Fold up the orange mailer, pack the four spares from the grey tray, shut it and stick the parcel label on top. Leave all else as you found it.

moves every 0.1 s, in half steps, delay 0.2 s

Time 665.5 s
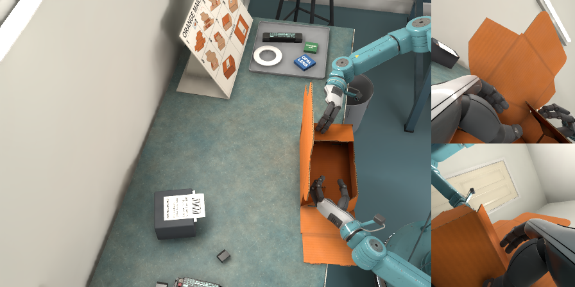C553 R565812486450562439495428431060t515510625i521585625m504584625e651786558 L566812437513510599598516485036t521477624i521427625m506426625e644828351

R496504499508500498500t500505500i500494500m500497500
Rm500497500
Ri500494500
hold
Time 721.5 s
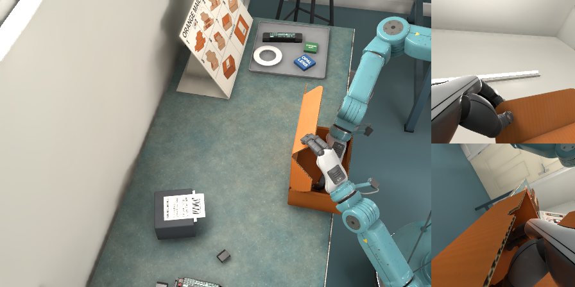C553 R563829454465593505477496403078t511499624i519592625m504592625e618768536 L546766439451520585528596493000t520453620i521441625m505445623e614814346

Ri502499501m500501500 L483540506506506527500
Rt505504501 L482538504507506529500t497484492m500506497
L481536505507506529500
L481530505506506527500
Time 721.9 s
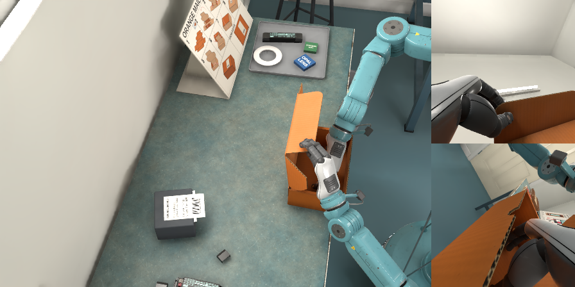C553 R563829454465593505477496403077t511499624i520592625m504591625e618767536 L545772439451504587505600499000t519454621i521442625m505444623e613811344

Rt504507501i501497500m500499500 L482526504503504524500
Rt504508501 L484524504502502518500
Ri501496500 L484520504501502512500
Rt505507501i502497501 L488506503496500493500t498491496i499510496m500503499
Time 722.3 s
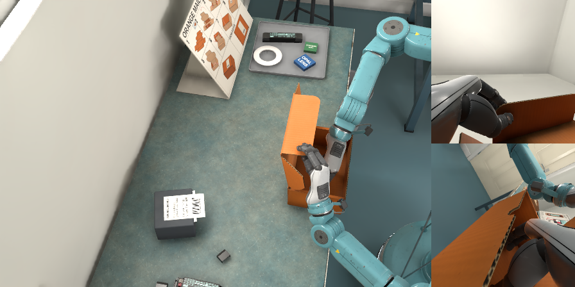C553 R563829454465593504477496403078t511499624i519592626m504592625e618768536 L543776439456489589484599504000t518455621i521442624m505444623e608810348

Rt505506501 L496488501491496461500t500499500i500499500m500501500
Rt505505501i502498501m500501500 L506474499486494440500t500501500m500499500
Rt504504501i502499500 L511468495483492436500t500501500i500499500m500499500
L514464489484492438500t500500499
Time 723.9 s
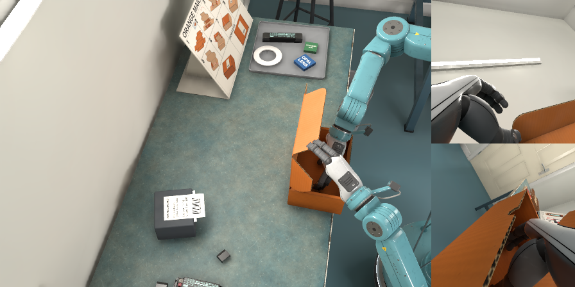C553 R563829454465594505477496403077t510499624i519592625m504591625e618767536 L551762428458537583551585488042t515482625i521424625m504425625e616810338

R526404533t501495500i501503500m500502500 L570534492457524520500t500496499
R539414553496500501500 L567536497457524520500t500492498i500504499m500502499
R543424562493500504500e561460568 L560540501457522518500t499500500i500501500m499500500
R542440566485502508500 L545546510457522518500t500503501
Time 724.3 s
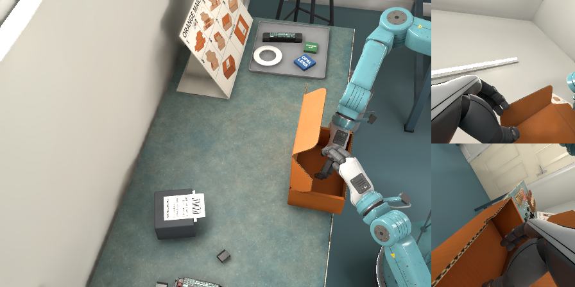C553 R565816458466594505477497403071t515505625i521590626m504591625e621760541 L562768426463552577537584461032t515477624i521429625m504430625e619793321

R541462569476502512500 L528548524457522518500t500504501
R535480570469502515500 L511552540457524518500
R532486568467502518500 L500556551457524518500m501500500
R528486565465508508500t500504500i500495500m500495500 L495558557456524521500
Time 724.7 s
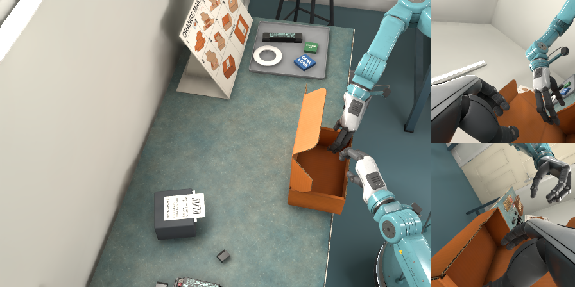C553 R574803471460592495476485404076t515501625i521592626m504593625e637756556 L572778428465569563518571432031t515476624i521430625m504430625e617777315

R513486565461518493500t500510500i500490500m500489500 L493558557456524521500
R503488567459524481500t500510500i500490500m500489500 L491558558457522520500
R502490569457526475500t500503500i500498500m500499500 L491560558457522518500
R504492569455526475500t501513499i500492499m500496499 L489566560460520515500
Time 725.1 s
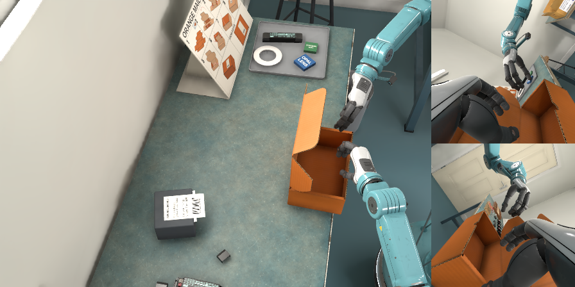C553 R579799485454585475471459413067t515505625i521587626m504588625e658762567 L571791439464582545495546412032t515477624i521430625m504430625e602783329

R502494569455526475500t500502500i500498500m500498500 L487576560466514512500
R497496566457526475500t500507499i500494499m500495499 L485584561473508506500
R492498561457526475500t499497500i500502500m500500501 L483588559480504501500
R484504553455526475500t500492500i500507500m500505500 L484588553484500500500
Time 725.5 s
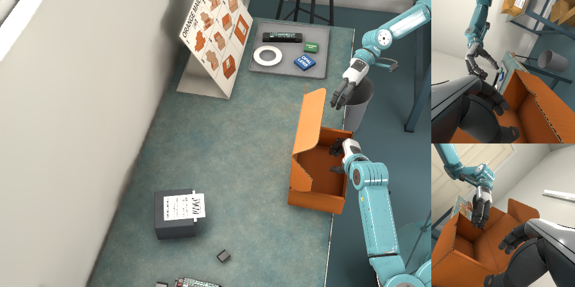C553 R580797499463582456448442437049t516516624i521579625m504581625e671766570 L569806451459588526478518404032t515477624i521430625m505430625e591786347

R474508545456526477500t500486500i500513500m500511500e507528496 L488584544487500499500
R464510539456526477500i500510500m500510500e494538493 L493572530491500498500
R454514531457526475500i500506500e486544491 L497558513
R446518525457526475500t500497500e478548487 L499538502
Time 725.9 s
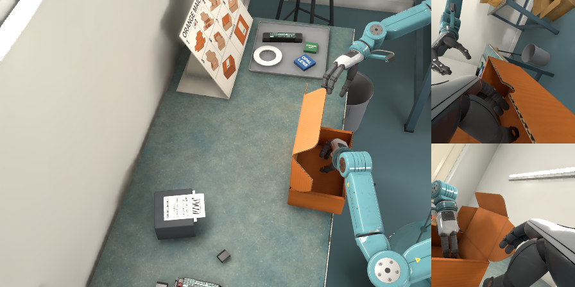C553 R576796510466571438428438469062t515509625i521586625m504586625e676770570 L566824462460590514476504403032t515477624i521430625m505430625e588791362

R441522520458526477500e474550484 Li501497501
R439524520456528477500e473548482 Li501496501
R441526518456528477500e473544482 Lt502499500i502496501
R442526517458526477500e473540480 Li502495501
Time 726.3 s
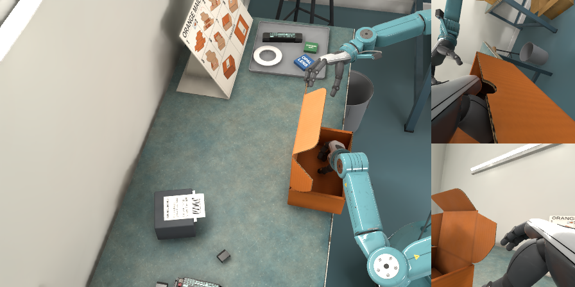C553 R566799515464555424415448503075t515502624i521591625m504591625e672780567 L566829464459590514476504403031t514477624i520433624m505430625e589794365

R444528515457526475500e473536480 Lt503499500i502494502
R445528513457526475500e471528480 Lt503499501i502494502
R446528508457526475500e467522481 Li502495502
R446522490460522478500 Lt502495500i501499501m500502500
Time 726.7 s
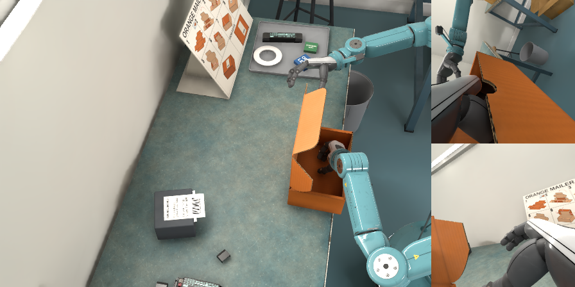C553 R554803519457535417411470533075t515502624i521592625m504592625e666788563 L566829464459590514476504403031t514477624i520432624m505430625e589794365

R447514465467514483500 Lt502493499i501501500
R454502443477504491500 Lt501494499
R464492432487494497500 Lt502496500i501499501
R477492444496492501500 Lt502499500m500499500
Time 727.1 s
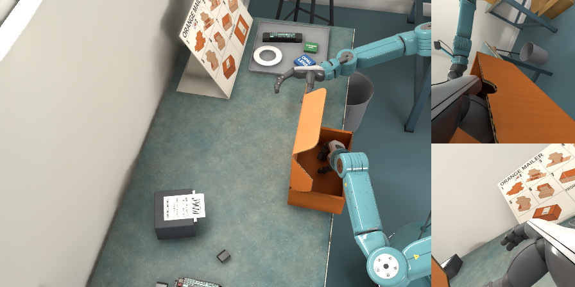C553 R543807516449518416414496551075t515502624i521592625m504592625e657792558 L566829464459590514476504403029t514477624i520433624m505431625e589794365

R488496474500496500500
Lt502500500i501497501
hold
Lt502500500
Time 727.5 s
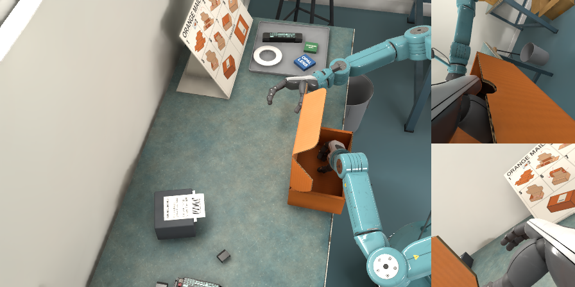C553 R538805505452514413412500548075t515502624i521592625m504592625e650792555 L566829464459590515475505403027t513475624i520434624m505431625e589794365

R510500498 Lt502501500
R531496493
R544492488
R546486485502502500500 L496530493496498499500
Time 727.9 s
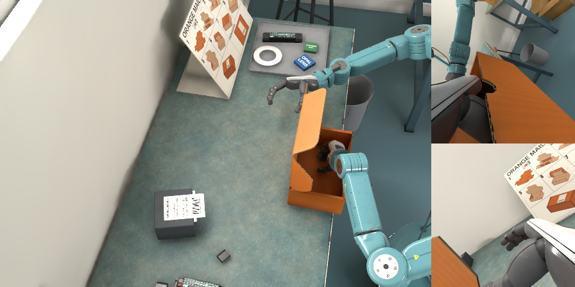C553 R539805505452514413413500548075t515502624i521592625m504592625e651791556 L566829464459590515475505403027t513475624i520434624m505431625e589794364

R542480478503502497500e517448531
R536476471505502497500e504436528
R529478467505504497500t502496500e494442518
R521480458503504495500t502494500e486450509 Lm500499500
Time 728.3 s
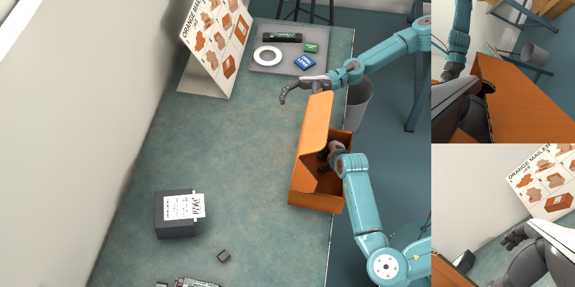C553 R548802502451516414413499550071t514505625i521592625m504592625e657785561 L566829464459590515476505403028t513475624i520434624m505431625e589794364

R511484452503502495500t503492499e473462500
R500490449503502497500t503492499e467478491
R495498460t503493499e471490490
R493500479e484496493 Lt503500501
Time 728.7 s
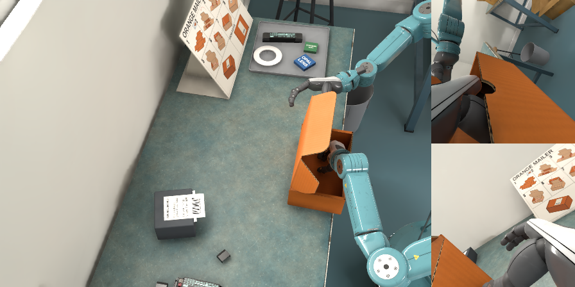C553 R554797494449520417415500552072t514505625i521592625m504592625e654774564 L566829464459590515476505403028t513475624i520434624m505430625e589794364

R506500507t501497500 Lm500501500
R527496535t500499500 Lt503500500
R534494558502496500500 L497530495
R525490570503490497500t500501500e559470525
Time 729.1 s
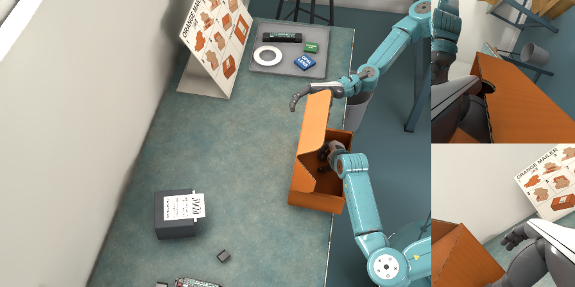C553 R554797490448521417415500553078t516498624i521592625m504592625e652773563 L566829464459590515476505403028t513474624i520433624m505430625e589794364

R515488574505484497500t499502500e554470520
R511484575505480497500t499503501e553490514 Lt503500501m500499500
R510492561505484497500
R504500534
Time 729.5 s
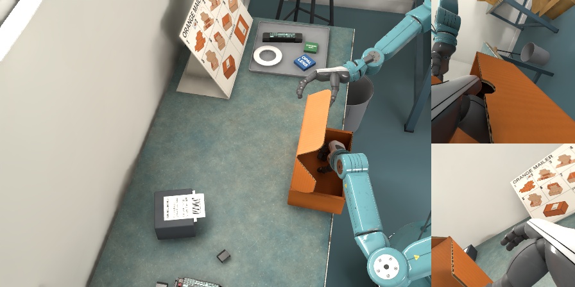C553 R560794503454523414412499547077t516499624i521592625m504592625e664768568 L566829464459590515476505403028t513475623i520434624m505431625e589794364

hold
hold
hold
Lt503501500
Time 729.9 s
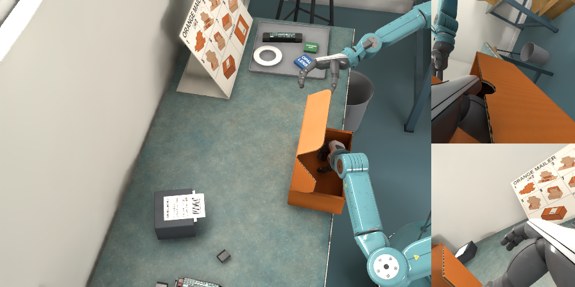C553 R562793512461526412409500541075t516501625i521592625m504592625e669769569 L566829464459590515476505403028t513474624i520434624m505430625e589794364

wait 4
Re502506500 Lm500501500
Lt503500501
Re502510500
Re504514499
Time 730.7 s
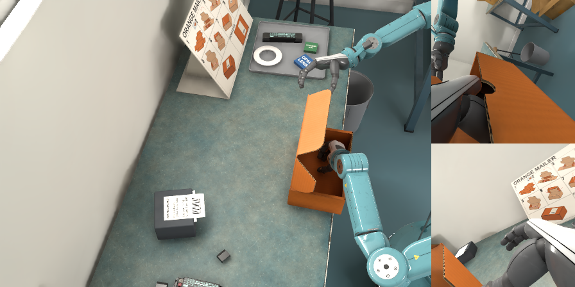C553 R562793511460526412409499541075t516502625i521592625m504592625e669770569 L566829464459590515476505403028t513475624i520434624m505430625e589794364

Re503518497
Re505520497
Re505524495 Lm500499500
Re507530494
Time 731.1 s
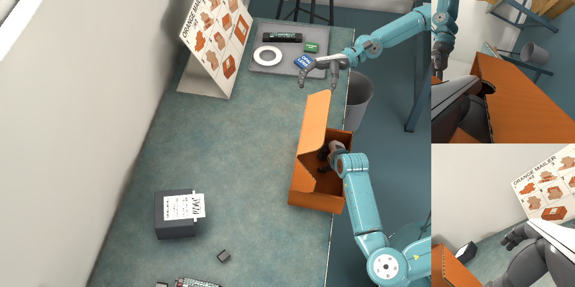C553 R562793511460526412409499541075t516502625i521592625m504592625e670772569 L566829464459590515476505403027t513474624i520434624m505431625e589794364

Re506534492
R498502499501500498500t500501500i500495500m500496500e504528493 L494522491t502502500i501496501
R503498495509498496500t500503500m500495500 L487498487496500501500t502509501i501489502m500492501
R508496492517498494500i500496500 L475472481497500507500t502520501i501479502m500482501
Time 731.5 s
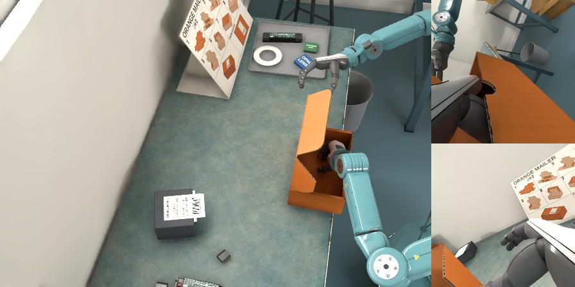C553 R562793511460526412409500541075t516502625i521592625m504592625e671778567 L566829464459590515476505403028t513474624i520434624m505430625e589794365

R511494493519498494500t500503500 L461454482501502514500t501524500i500477501m500481500
R513496493519498494500 L456454486503506520500m500485499
R512496491519496494500t499503500 L443470486503510524500
R510496491521496493500t500501500i500497500m500499500 L436486490501510522500
